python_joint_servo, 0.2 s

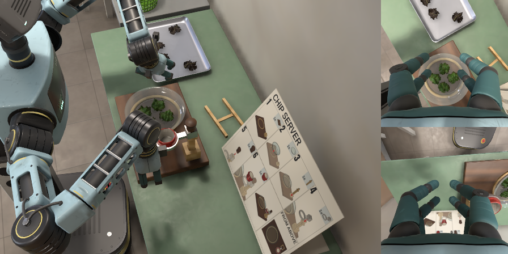R joints 142 77 -122 125 -71 99 130, 362 -300 200, 0 1 -100, -12 99 1, 18, tips 19 -17 131, 19 17 131, -19 17 131, -19 -17 131. L joints 123 14 -108 103 -74 102 60, 418 86 195, 17 47 -87, 94 -34 0, 55, tips 18 35 131, 19 -35 131, -19 -35 131, -19 35 131. Torso joints 668. Base. Camera 394 -864 1200, 8 58 -81, 99 -13 1
right.servo_j([2.474, 1.348, -2.132, 2.185, -1.231, 1.728, 2.264])
right.gripper.move(0.018)
right.move_thumb(0.019, -0.017, 0.131)
right.move_index(0.019, 0.017, 0.131)
right.move_middle(-0.019, 0.017, 0.131)
right.move_ring(-0.019, -0.017, 0.131)
left.servo_j([2.149, 0.236, -1.880, 1.790, -1.297, 1.776, 1.053])
left.gripper.move(0.055)
left.move_thumb(0.018, 0.035, 0.131)
left.move_index(0.019, -0.035, 0.131)
left.move_middle(-0.019, -0.035, 0.131)
left.move_ring(-0.019, 0.035, 0.131)
torso.move(0.668)
base.move(0.000, 0.000, 0.000)

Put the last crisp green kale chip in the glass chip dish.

finish()
